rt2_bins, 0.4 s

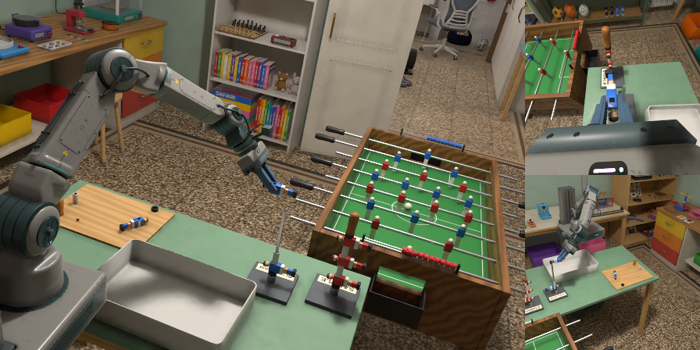R 564 -418 311, -5 -70 -71, -100 8 -1, 17. Base. Camera -711 -593 1011, 87 14 -46, 24 -96 15

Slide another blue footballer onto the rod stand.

0 107 99 124 126 128 126 255 128 128 128
